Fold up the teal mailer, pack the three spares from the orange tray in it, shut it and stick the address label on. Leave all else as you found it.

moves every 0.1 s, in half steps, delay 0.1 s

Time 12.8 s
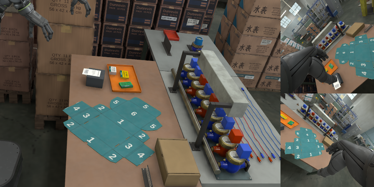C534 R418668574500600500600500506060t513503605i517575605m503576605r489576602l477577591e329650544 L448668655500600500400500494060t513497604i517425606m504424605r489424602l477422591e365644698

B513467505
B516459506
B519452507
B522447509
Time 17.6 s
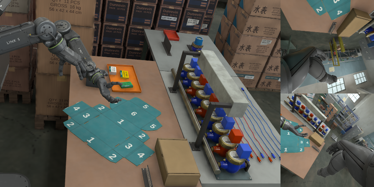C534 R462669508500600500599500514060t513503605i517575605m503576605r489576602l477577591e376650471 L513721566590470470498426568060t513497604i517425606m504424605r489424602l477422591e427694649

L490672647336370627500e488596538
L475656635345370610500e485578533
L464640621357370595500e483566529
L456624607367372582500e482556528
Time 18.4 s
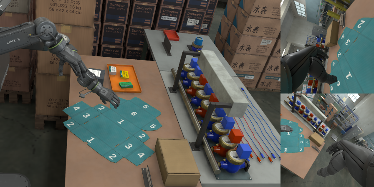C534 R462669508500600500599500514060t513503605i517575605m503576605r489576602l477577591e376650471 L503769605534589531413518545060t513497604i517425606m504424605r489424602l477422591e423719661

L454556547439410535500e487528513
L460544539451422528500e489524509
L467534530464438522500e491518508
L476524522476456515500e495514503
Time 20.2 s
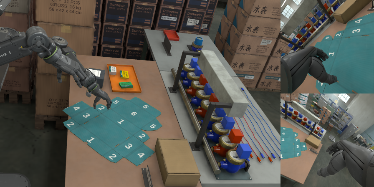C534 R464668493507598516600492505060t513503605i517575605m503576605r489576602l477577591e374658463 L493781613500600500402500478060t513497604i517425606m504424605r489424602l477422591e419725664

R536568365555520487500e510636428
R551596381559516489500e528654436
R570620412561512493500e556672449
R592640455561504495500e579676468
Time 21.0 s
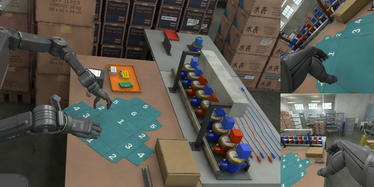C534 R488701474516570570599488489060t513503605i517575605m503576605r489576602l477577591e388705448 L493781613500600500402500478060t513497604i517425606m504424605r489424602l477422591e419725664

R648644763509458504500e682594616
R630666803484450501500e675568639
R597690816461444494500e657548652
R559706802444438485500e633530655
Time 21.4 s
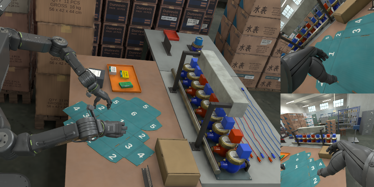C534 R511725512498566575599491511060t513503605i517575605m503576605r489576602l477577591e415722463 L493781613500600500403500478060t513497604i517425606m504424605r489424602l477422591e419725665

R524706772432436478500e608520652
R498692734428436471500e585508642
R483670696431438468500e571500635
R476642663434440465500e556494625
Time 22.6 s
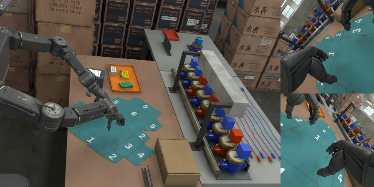C534 R512781577500600500561500579060t513503605i517575605m503576605r489576602l477577591e443724510 L493781614500600500402500478060t513497604i517425606m504424605r489424602l477422591e419725665

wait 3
R494498499
hold
hold
R496498498
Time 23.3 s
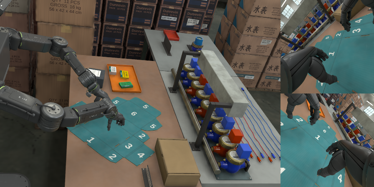C534 R512781577500600500561500580060t513503605i517575605m503576605r489576602l477577591e443724510 L493781614500600500402500478060t513497604i517425606m504424605r489424602l477422591e419725665

hold
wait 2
R497546499 L498544501
R498590501 L498588501
R498618501 L500618500
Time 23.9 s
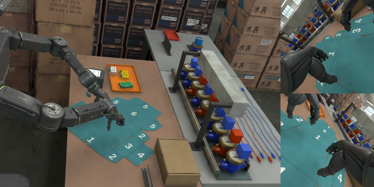C534 R512782577500600500561500580060t513503605i517575605m503576605r489576602l477577591e443725510 L493782614500600500403500478060t513497604i517425606m504424605r489424602l477422591e419725664

R498618501 L500618500e496556467
R497600499 L497602499e497546469
R494580499 L496580500
R494550499 L494550499
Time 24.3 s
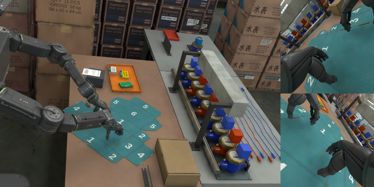C534 R512800577499600500560500580060t513503605i517575605m503576605r489576602l477577591e441735517 L493800614500600500403500478060t513497604i517425606m504424605r489424602l477422591e418734660

R493526500 L496526500
R485512495497504499500 L491514501500504500500
R471512492498510501500 L487512501499510503500
R452512487498520501500t502498500e499490430 L477512500499520503500
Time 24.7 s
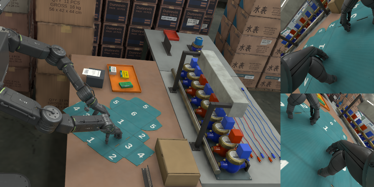C534 R512805577500600500561500579059t511505605i517575605m503576605r489576602l477577591e440737520 L493805613501600500402501478060t513496604i517424605m504423605r489424602l477422591e418736658

R433514483501526502500e495484412 L468512501501526502500t499502501m500502501
R417514480501530502500t504496500 L462512500501532502500t497504501m500504501
R411514482501532502500t505495500m501496501 L461512501501534502500t496507501m500506501
R412514484501534502500t507494500m501495501 L463514501500536500500t495511500
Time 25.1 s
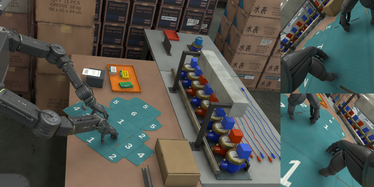C534 R505805576501600499570500572058t509507604i517576605m503578605r489576602l477577591e440735509 L490805613500600500401500490054t516490605i517424605m503422605r489424602l477422591e416736663

R416514486501536502500t507493500 L466514502500536500500t495514499m500504500
R420514488501536502500t507494500m501493501 L471514502500534500500t494515498
R424514488501536502500m501492501 L472514501500534500500t494516498
R428514490499536503500t503500500m500497501 L477514500500534500500t495511498m501500500
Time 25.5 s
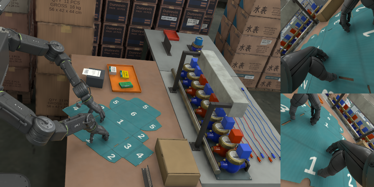C534 R492805573501600500581499558063t513502604i517576605m503580605r489576602l477577591e436736499 L485805613500600500400500508057t514495605i517425606m503426605r489424602l477422591e414735668

R431514491499536503500t500507500i500497500m500497500 L480512498501536502500t499503500e497484514
R435514493499536503500t500512500i500494500 L486512497499536503500t503490501i500503500
R440512495499536503500t500513500i500493500m500493500e485522495 L490512495500536504500t503481501i500508500m501504500
R444510497499534503500t501506500i500494500m500492500 L492512495499536503500t503473499i500512500m501506500
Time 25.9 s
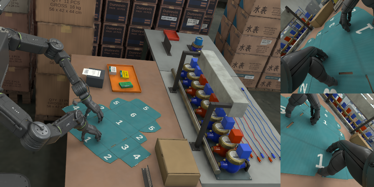C534 R482805573502600500591498542059t512508604i517576605m503583605r489576602l477577591e433741495 L483805613501600500403501526067t511503604i517423605m503424604r489424602l477422591e413732671

R449510501500534504500t503498501i500495501m500491501 L497512495501534502500
R458510505500530504500t504492501i500497501m500494501 L502512496501530502500t501481499i501508500m500502500
R467506504499524506500t504490501 L504510500500524500500t501491500i501503501m500499501
R477488500499516506500i500499500 L501490502500514500500t500496500i501504500m500500501r500503500l500502501
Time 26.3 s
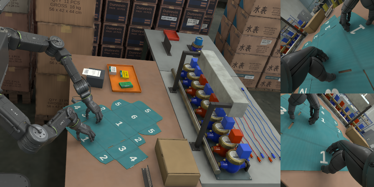C534 R475805572502600501597498525048t508516604i517575606m503578605r489576602l477577591e431744495 L482805612500600500410500543046t513488604i517430605m504430604r489424602l477422591e414729671

R481466493497512507500t505490501 L494468506501504502500i501504500m500505500r500513500l500513501
R480452475494512506500m500498500 L476454517504488502500t500503500i500496500m500497500r500499500l500499500
R472446451493514507500t502494500i500501500l500501500e502468466 L451446528507472503500i500497500m500499500r500501500l500500499
R457458423488520507500i500502500m500501500e503452451 L421460544509454506500t500511500i500492500m500493500r500493500l500494499e459486551
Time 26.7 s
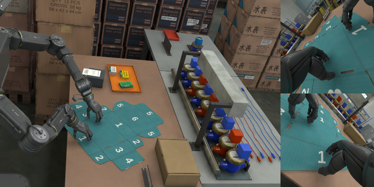C534 R472802571500600500598501518055t512507605i518574606m503575605r489576602l477577591e431743494 L482802613499600500412499547042t513486604i518432605m503431605r489431603l477430592e413726672

R448474400486526511500e503436444 L403474555512442509500
R441486386482530513500e509412445 L392486564514432510500l501499500
R440492377481532514500e512390448 L386492570515428509500l500499500
R438494374481532514500e510384456 L383494572516426511500
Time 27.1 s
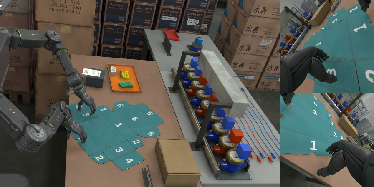C534 R465797558495600494600506506060t513503605i518576606m503576605r489576602l477577591e431735486 L469797621495600505402494521059t513497605i518425605m503424605r489425603l477424591e406725681

R439494375481532514500e504392460 L379494575516426511500e458496535
R454496406486524511500e499422472 L378494573516426511500e473476528
L383496570515428512500e498442515
L415498553512446509500e510442505
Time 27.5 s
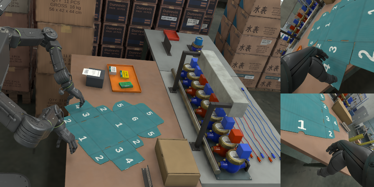C534 R456796540486598486599512489060t513503605i518576606m503576605r489576602l477577591e432719479 L451796632487599509402488482060t513497604i518425605m503424605r489424603l477424591e399724687

R496500490 L450498533e513456499
Le511476495
hold
hold
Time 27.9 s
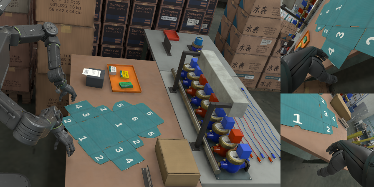C534 R455796537484598485598514486060t513503605i518576606m503576605r489576602l477577591e432716479 L440796639481598510410487459060t513497604i518425605m503424605r489424603l477424591e400717688

hold
R536486497500488500500e503476501 L496504463498480501500e568462446
R576472493500476500500e503460498 L494510429498458501500e615438394
R609462489500466500500 L495510400501440502500e645428350
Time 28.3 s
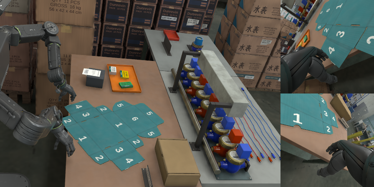C534 R456796537484598484598514487060t513503605i518576606m503576605r489576602l477577591e432716479 L440796638480598509411486457060t513497604i518425605m503424605r489424603l477424591e402716687

R624464487500460500500e501466497 L495512393504434500500e628444334
R625476486502460499500e505474504 L495516397504438500500e601470344
R625490489501458497500 L493522408502446499500e570494365
R623512490501460497500 L495534430500458500500e548506391
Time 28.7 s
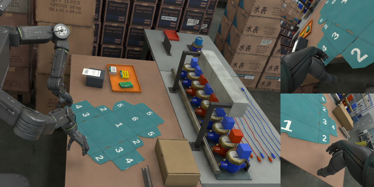C534 R473791535487597481599515506060t513503605i518576606m503576605r489576602l477577591e432709478 L439798622478597503429486431060t513497604i518425605m503424605r489424603l477424591e422706664

R621530491501460497500 L496542451500472500500
R611546493501464497500 L499534472500484500500
R597556494501468497500 L499520487e509508469
R572562498501474497500 Le505496485
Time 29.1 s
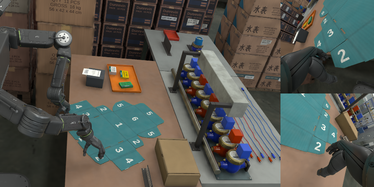C534 R493794533491597479595515527060t513503605i518576606m503576605r489576602l477577591e435710483 L439804612478597499443486419060t513497604i518425605m503424605r489424603l477424591e428708650

R546562502501482497500 L499502498
R516548511 L505500492
R497524518e510518524 L511496484
R488496519 L511484484
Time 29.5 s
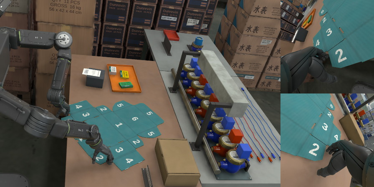C534 R502804533494598479591514538060t513503605i518576606m503576605r489576602l477577591e438716489 L439805612478597499444486418060t513497604i518425605m503424605r489424603l477424591e429708647

R483482515 L508474490
R472478508500504500500 L500474504500504500500
R454482505500510500500 L492482517499512498500
R425490504500518500500 L482490532499520498500
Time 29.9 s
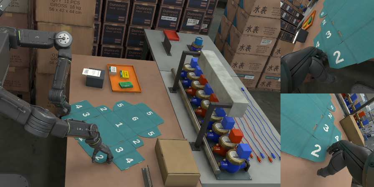C534 R501802535495598479592513538061t513503605i515578605m503576605r489576602l477577591e438715489 L441802610478597499444486418061t513497604i515423605m503424605r489424603l477424591e429706646

R402496502500524500500i503496500e480500463 L476496545499528498500i502502500
R387498504501528502500e480500463 L476496552500532500500i503503500
R384498506501530502500i503495500 L478498556500534500500i503503501
R386500509501532502500i504495501 L485498556498534501500i503504501
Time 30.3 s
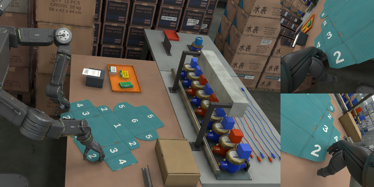C534 R489801535492598479596513527061t513503605i515578605m503576605r489576602l477577591e435714483 L438801616478598502435487425061t513497604i515423605m503424605r489424603l477424591e427704652

R388500513501532502500i504494501 L492498556498534501500i504504501
R393500517501532502500i504494501 L499500555500536500500
R397498519501532502500i504493501e502508508 L504500552500536500500i504504500
R401498523501532502500i505493501e509508518 L510500550500536500500i504504500e469496557
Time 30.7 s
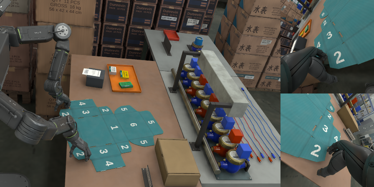C534 R472801536489598481599513509061t513503605i515578605m503576605r489576602l477577591e433716480 L436801625478597505423486437061t513497604i516423605m503424605r489424603l477424591e424701660

R410498525501532502500 L515498547500534500500e464500564
R424500526501526502500i505493500 L518500541500530500500i505504500e463508565
R440496525501520502500i505493500e506520517 L519502531499526498500e467512549
R460484522503506501500i506493500 L514514519i505503501e476524538
